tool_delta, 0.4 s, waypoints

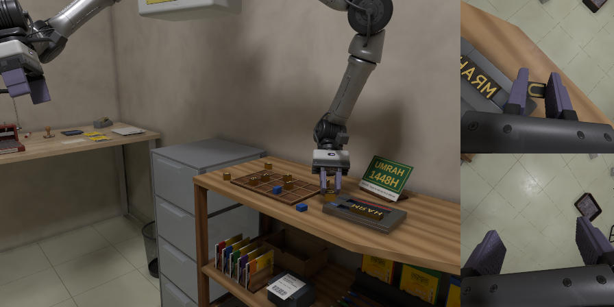R -441 57 733, 29 94 -19, 15 -24 -96, 94. L 264 312 813, -14 71 -69, -98 0 19, 25. Camera 1260, 0 26 97, 100 0 0

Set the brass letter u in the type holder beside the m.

R500500500500500500500 L492474492537500463475
